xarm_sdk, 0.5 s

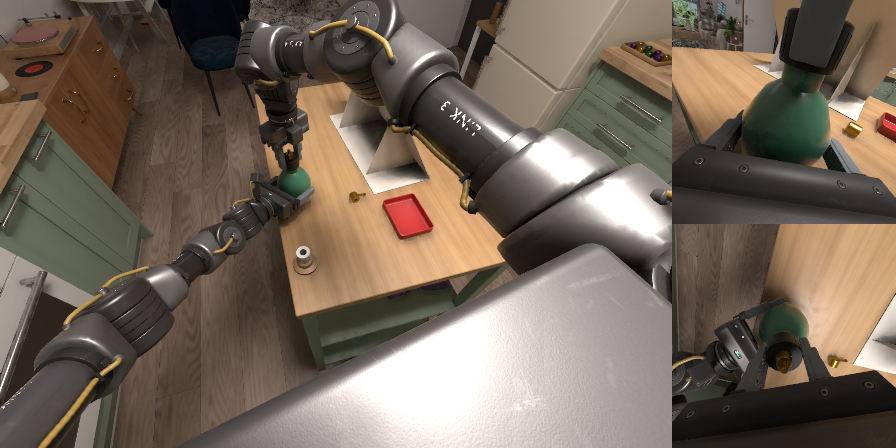R 679 -152 144, 0 0 -100, 39 -92 0, 43. L 683 -159 46, 53 -82 -22, -84 -54 0, 92. Base. Head -24 55. Camera 116 -30 652, 53 -24 -82, -41 -91 0
right.set_servo_cartesian([678.7, -151.7, 144.1, -179.9, 0.1, 23.0])
right.set_gripper_position(332)
left.set_servo_cartesian([682.9, -158.6, 46.3, -179.9, -77.4, -57.5])
left.set_gripper_position(708)
base.move(0.0, 0.0, 0.0)
head.move(-24.2, 54.7)

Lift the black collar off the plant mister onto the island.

right.set_servo_cartesian([678.4, -152.5, 144.9, -179.9, 0.1, 86.9])
right.set_gripper_position(259)
left.set_servo_cartesian([683.0, -158.6, 46.0, -180.0, -77.3, -57.3])
left.set_gripper_position(631)
